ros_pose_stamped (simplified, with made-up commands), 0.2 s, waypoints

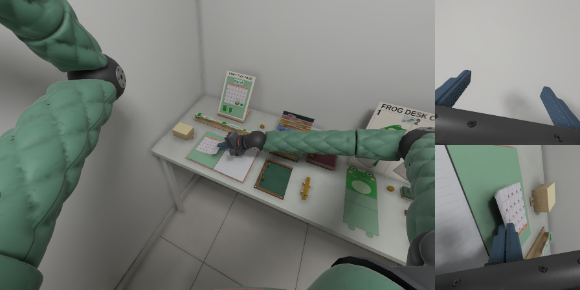R 767 -170 37, 53 63 -57, 37 44 82, 1. L 472 376 999, 58 74 32, 73 -30 -62, 110. Base. Head -12 47. Camera 142 -21 748, 66 -14 -74, -21 -98 0
right_pose: {position: {x: 0.7674, y: -0.1703, z: 0.0371}, orientation: {x: 0.302, y: 0.833, z: 0.436, w: 0.158}}
right_gripper: {position: 0.0005}
left_pose: {position: {x: 0.4716, y: 0.3759, z: 0.9993}, orientation: {x: -0.580, y: -0.056, z: -0.562, w: 0.588}}
left_gripper: {position: 0.1100}
base: {forward: 0.0000, left: 0.0000, turn_left: 0.000}
head: {pan: -0.212, tilt: 0.822}

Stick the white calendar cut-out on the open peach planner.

right_pose: {position: {x: 0.7671, y: -0.1703, z: 0.0373}, orientation: {x: 0.302, y: 0.833, z: 0.436, w: 0.158}}
right_gripper: {position: 0.0135}
left_pose: {position: {x: 0.4719, y: 0.3761, z: 0.9992}, orientation: {x: -0.580, y: -0.056, z: -0.562, w: 0.588}}
base: {forward: 0.0000, left: 0.0001, turn_left: 0.000}
